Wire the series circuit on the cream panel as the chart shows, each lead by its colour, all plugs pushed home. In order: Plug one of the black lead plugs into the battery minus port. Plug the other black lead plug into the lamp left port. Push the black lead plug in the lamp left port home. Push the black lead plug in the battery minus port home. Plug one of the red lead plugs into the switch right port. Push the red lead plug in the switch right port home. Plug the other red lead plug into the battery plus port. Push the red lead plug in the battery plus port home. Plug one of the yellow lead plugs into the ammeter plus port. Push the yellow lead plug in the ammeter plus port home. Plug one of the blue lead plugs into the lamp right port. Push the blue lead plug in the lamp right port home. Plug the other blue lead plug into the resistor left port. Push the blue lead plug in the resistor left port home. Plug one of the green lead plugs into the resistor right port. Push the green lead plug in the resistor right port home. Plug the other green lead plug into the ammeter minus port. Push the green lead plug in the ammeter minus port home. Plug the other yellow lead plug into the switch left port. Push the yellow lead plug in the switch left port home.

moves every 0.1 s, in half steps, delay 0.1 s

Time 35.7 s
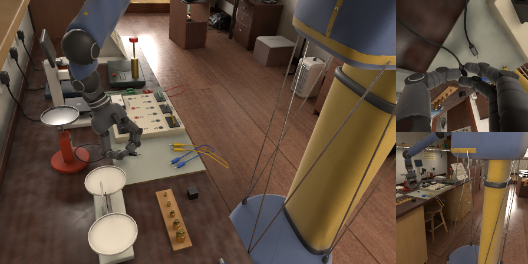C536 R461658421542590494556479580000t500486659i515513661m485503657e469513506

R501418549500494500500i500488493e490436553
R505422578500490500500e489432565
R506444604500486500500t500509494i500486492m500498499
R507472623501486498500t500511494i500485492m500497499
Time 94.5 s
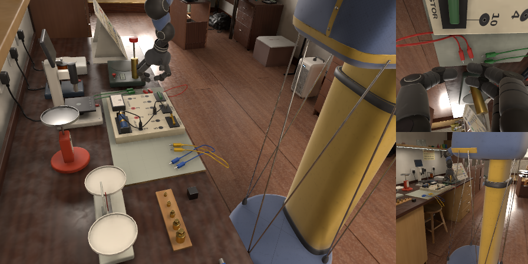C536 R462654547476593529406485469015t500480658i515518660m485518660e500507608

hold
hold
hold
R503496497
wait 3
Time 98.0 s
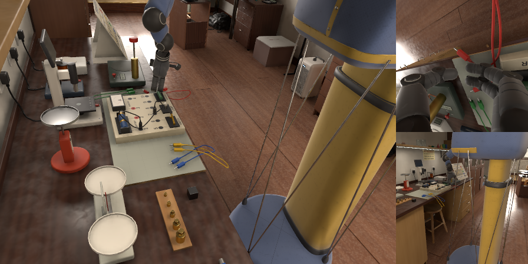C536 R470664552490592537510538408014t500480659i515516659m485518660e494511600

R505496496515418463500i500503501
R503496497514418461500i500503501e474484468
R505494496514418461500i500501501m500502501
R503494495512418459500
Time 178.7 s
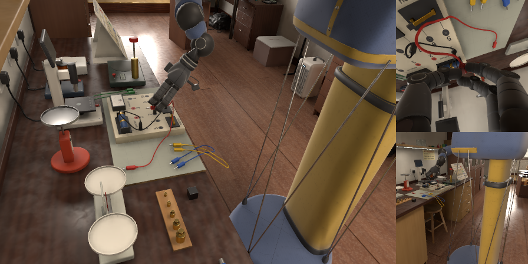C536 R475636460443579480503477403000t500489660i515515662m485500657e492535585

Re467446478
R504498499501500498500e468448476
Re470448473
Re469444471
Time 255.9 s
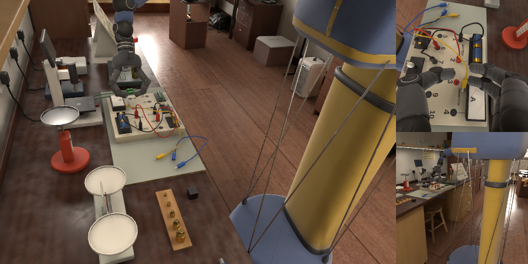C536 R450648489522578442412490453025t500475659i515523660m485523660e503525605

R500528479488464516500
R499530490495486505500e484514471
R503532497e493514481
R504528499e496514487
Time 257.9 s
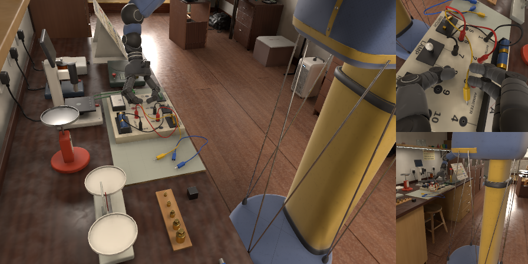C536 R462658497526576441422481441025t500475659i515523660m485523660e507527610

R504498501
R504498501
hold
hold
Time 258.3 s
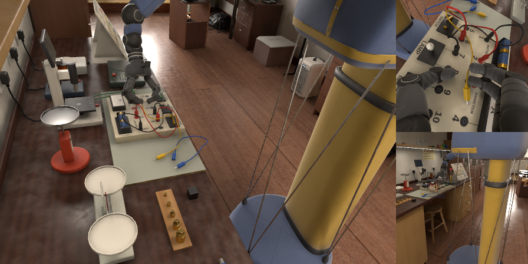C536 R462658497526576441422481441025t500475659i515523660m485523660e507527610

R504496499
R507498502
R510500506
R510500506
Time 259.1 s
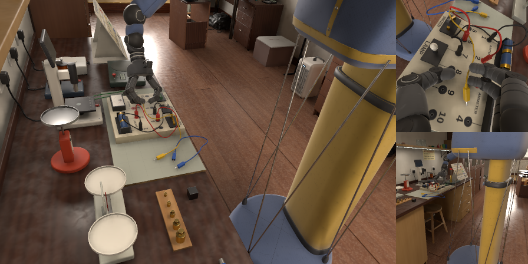C536 R463658498526576441422481441025t500475659i515523660m485523660e508527611

R490490488
R493472491
R497458497505502503500t500505500i500496500m500496500
R499460502526506511500t500504499i500498499m500498499
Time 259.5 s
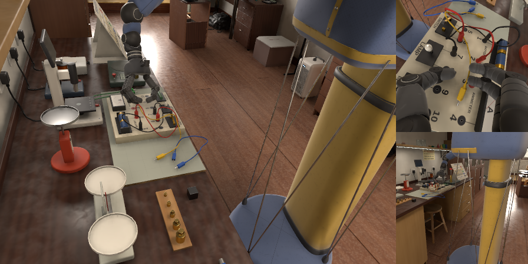C536 R461654497526577442422482441023t500476659i515522660m485522660e507525611

R498468507548510524500t500503500i500499500m500499500
R496478507560514531500t500502499i500499499m500499499e469462479
R496488509563518534500t500506497i500495498m500495498e455470458
R494494510564518538500t500501500i500497500m500498500e443486435
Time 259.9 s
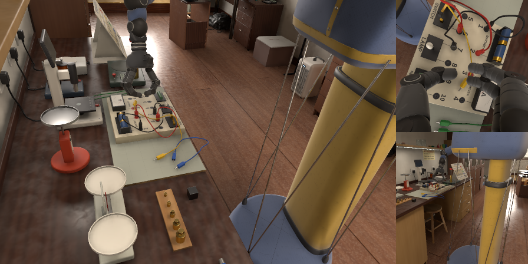C536 R459650500504596474419488443016t500481657i515519659m485519659e502518608

R495496512566518542500t500502500i500498500m500498500e428498406
R495498514562518545500t500497502i500502502m500502502e422508383
R494496514558518544500t500502500i500499500m500498500e426524373
R493496512548514539500t500499501i500500501m500500501e438534374
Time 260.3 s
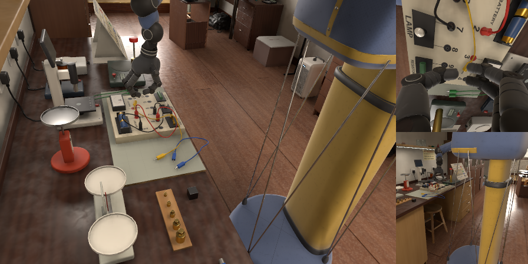C536 R457650504475595516416486448014t500481658i515518660m485518660e489519588

R495496505530508525500e463530413
hold
hold
hold
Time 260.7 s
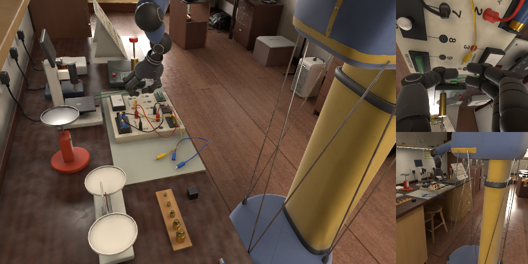C536 R456649506465590528416483449014t500481659i515518660m485518660e484522578

hold
hold
R501498496
hold
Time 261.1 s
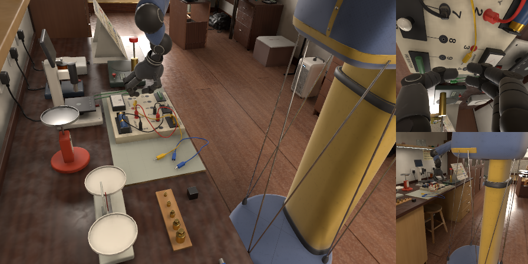C536 R455649505465589529416483449014t500481659i515518660m485518660e484522577

hold
R500498500501500502500t500499500
R492510502503500510500t500495500i500504500m500504500e492494488
R483524505502502516500e487490475
R477532506503502518500t500497500e490500480
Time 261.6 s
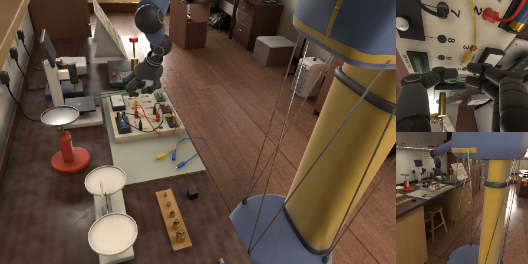C536 R454651506461587529416480449019t500478659i515520660m485520660e482521573

R481532505502502516500e500518492
R491528505e504520501
R499522502e504514501
R506514500502500499500
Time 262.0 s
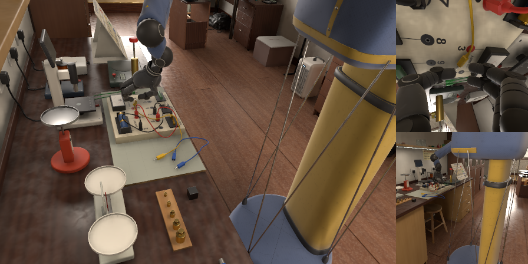C536 R450658507455584531418474450023t500477659i515522660m485522660e482524571

R510506499505500496500
R514500498507500494500e490496480
R514500498507500494500t500502500m500499500e487490475
R514500498505500496500t500504499i500497499m500498499
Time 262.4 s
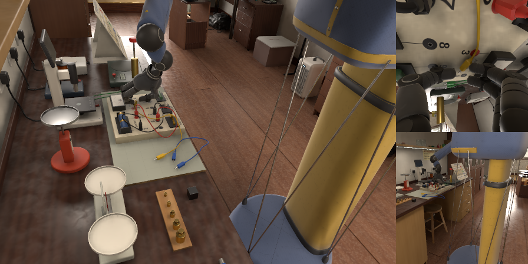C536 R451660507457584534417478449024t500477659i515524660m485522660e480524567

R513502496t500505499i500495499m500497499
R513502494t500503499i500495499
R507502494
R505498495t500501499i500497499m500499499
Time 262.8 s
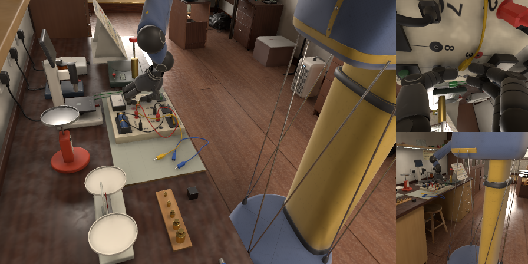C536 R453660507458584535417479449017t500481658i515521660m485519659e479524565

Rt500502499m500499499
Rt500502499i500496499m500498499
Rt500503499i500496499m500498499
Rm500497500
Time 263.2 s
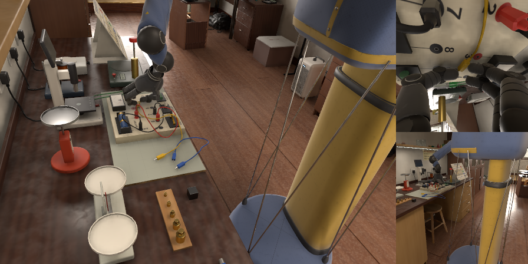C536 R453660506458584535417480449014t500482657i515520659m485518659e479524565

Rt500504499i500495499m500497500
R503494497
R503476497i500496499e490472494
R504458499503494497500t500502499e482444486
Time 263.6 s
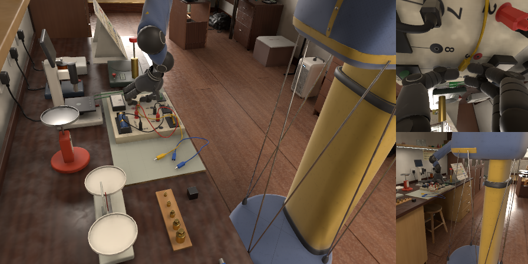C536 R453660506458584535417480449009t500484657i515518659m485515658e478523564

R499456498517470485500t500498501i500499501m500501501e481442484
R501470498531444471500t500495502i500502502m500503502e486458485
R501480498539428460500e487464483
R502484499540422458500e488466480
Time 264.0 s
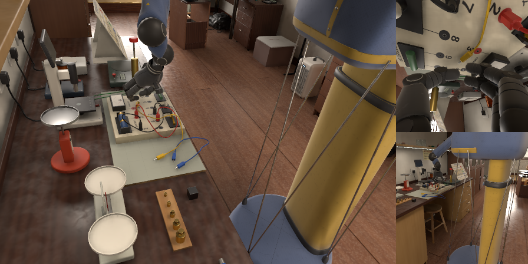C536 R453653506460584536433499426011t500482658i515517660m485516660e475512560

R499484498540420458500e488468480
R501486498538418456500e491470482
R501484496537418454500
R502486499535418455500
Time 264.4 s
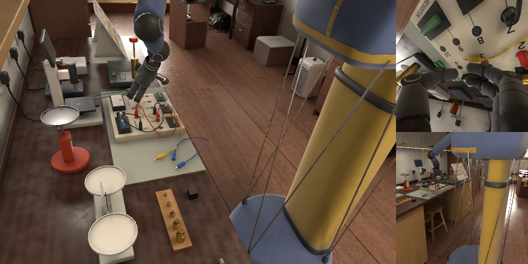C536 R453650506466586538490537408014t500481658i515518660m485517660e472505555

R502486499535418455500
R502488499533418454500e491470475
R501488498531418454500e491468475
R501488496530416452500e492470477
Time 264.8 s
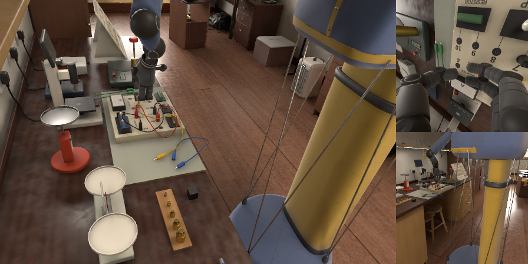C536 R453648506471587540555549432014t500481658i515518660m485517660e470499550

R503488497528418453500e494474477
R503488497527420455500e497490488
R501488496523424456500
R503492495523424456500
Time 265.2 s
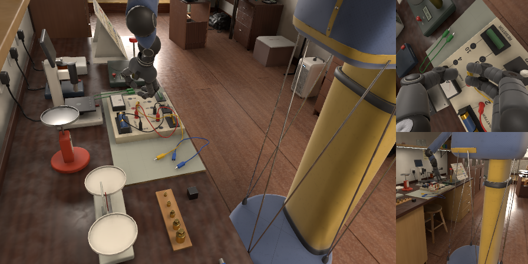C536 R453646506477588542594532487014t500481658i515518660m485518660e469495547

R503490495523422454500
R506492492522418450500
R506492490520416451500
R506494490519416449500
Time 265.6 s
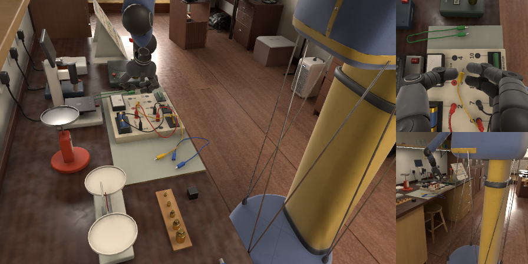C536 R454645505482588544590496544014t500481658i515518660m485518660e468490541

R506498492519416449500e492478457
R506498492517416450500e494478454
R506498490515416448500
R506500490514416446500
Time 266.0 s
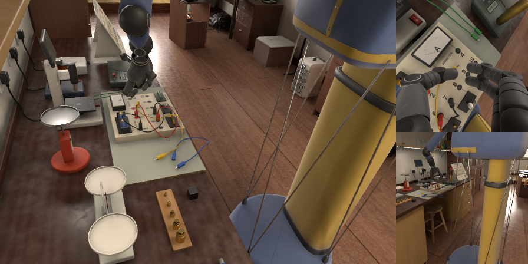C536 R455645503487588546541462583014t500481658i515518660m485518660e467486532

R506500492512416447500
R504502493510416447500e498484461
R505504495508416446500
R503506495508418446500
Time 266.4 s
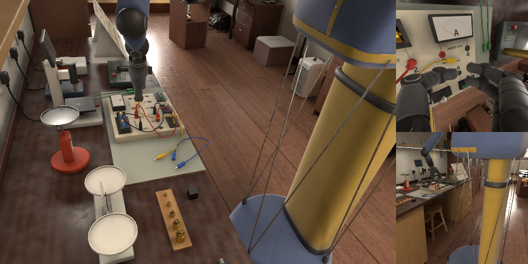C536 R455646502493587548470452583014t500481658i515518660m485518660e467482524

R503510497508418446500
R502510499506418446500e500508471
R501508498503426449500e500514485
R502504499502454468500e500512492
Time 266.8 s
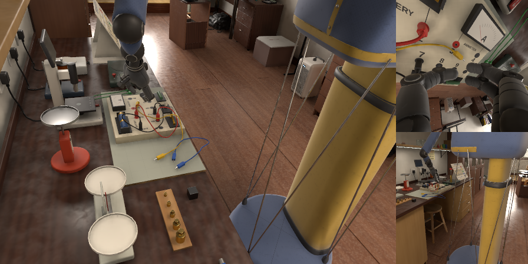C536 R456649501499587550415473545014t500481658i515518660m485518660e467483518

R499498498501482487500
R504500499
hold
hold
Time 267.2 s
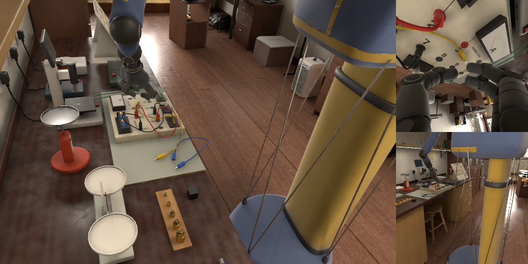C536 R456650502501586550407482533014t500481658i515518660m485518660e467483517

hold
hold
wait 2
R499516496501492502500e499534511
R496536493500486500500
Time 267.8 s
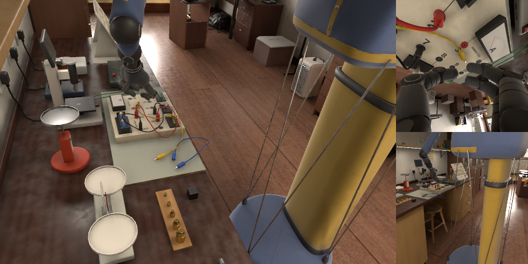C536 R455651501499586550407481531014t500481658i515518660m485518660e467484518

R495546497502484499500e501572518
R496538499502488499500e502572531
R500532506e504560528
R500522506t500505500i500496500m500496500e503540520
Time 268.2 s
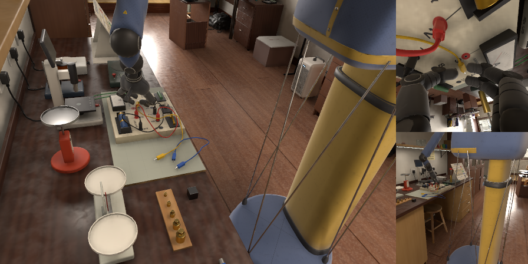C536 R454659502497586551404482523014t500481658i515517660m485518660e467497522

R499510502499498502500t500506500i500496500m500495500e502522514
R502508501i500497501m500495500
Rt500499500i500501501m500495500
Rt500502498i500499500m500497498
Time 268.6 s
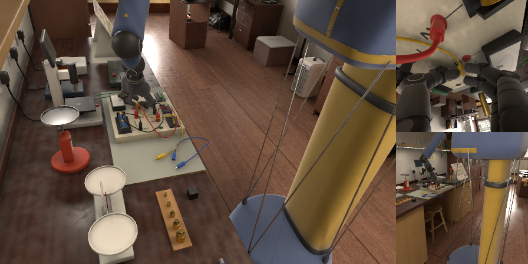C536 R454660502495586550404481523006t500484659i515513659m485514661e467499524

Rt500508495i500495498m500494496
Rt500506497i500497499m500497498
R501494498t500507496i500496498m500496498
R501486498t500508496
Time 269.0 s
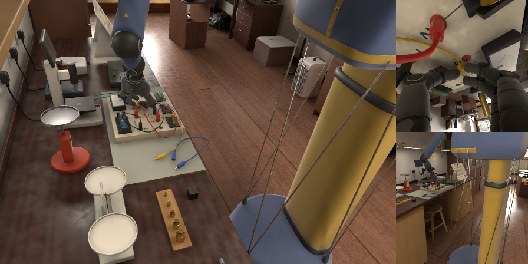C536 R454660502495586550404481523005t500484659i515513659m485512659e467499524

R502474499i500495498
R504464499t500509495i500494497m500495498
R504466499i500491495m500498500
R502474499t500508496i500489495
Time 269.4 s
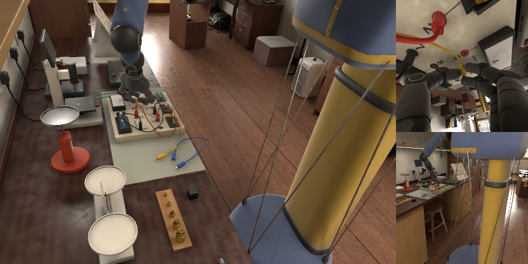C536 R454655502495586550404481523002t500487658i515514660m485508657e467494525

R502486499t500508495i500488494m500499501
hold
Rt500510494i500486492m500498500
hold
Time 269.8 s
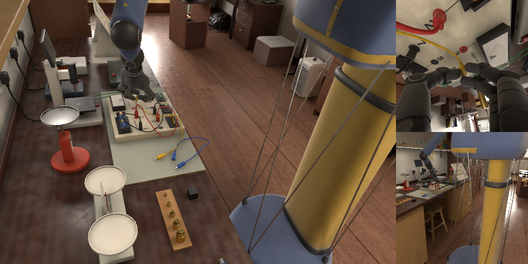C536 R454653502495586550404482523001t500487658i515514661m485507658e467493526

R504494499500504500500
R500482500490518501500t500511493i500484491
R494472502475536501500
R492472502464550504500t500512493i500483490
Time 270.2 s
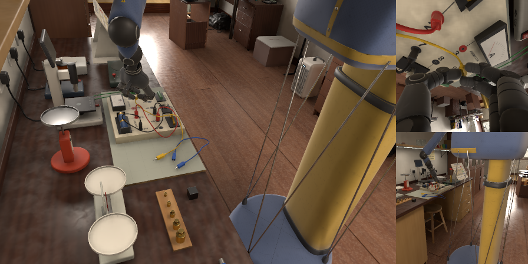C536 R453651502501590544408483536000t500488658i515515661m485506658e467491535

R494480500458560507500t500512492
R493486498458564512500i500482489m500499501
R494490493457564516500m500494496
R495492491456564522500t500513492
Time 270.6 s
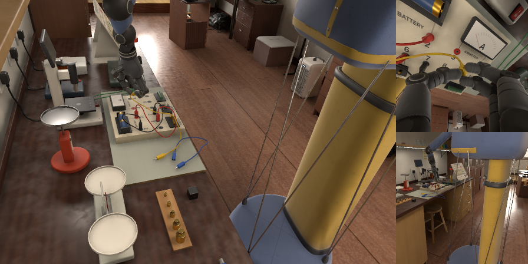C536 R452649501506599515434493575000t500488658i515515661m485504657e475491566

R497494490457564526500m500495496
R499494490461564532500t500513491i500481488e568532633
R499496490465564537500t500514491i500480488m500496498
R498494486468564542500
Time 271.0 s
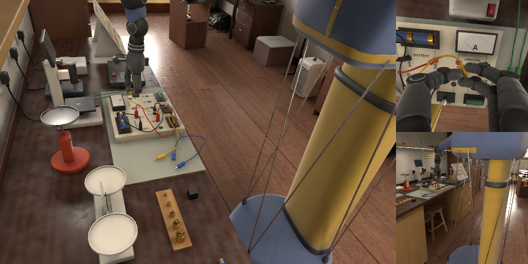C536 R450648499485598490474505596000t500489658i515514661m485502655e487497592

R500498485473562545500
R500500485478562550500
R502504483483560550500i500479487m500496498e513570501
R504510484490560553500
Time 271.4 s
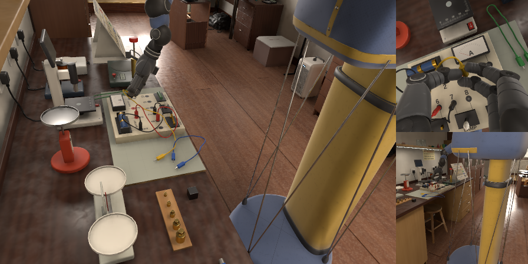C536 R448649496449586491513518597000t500489658i515514661m485502656e493509598

R506516486495558551500t500515490i500482491m500495497e482596434
R509522487500548546500
R509524489504538536500
R510520493503526526500
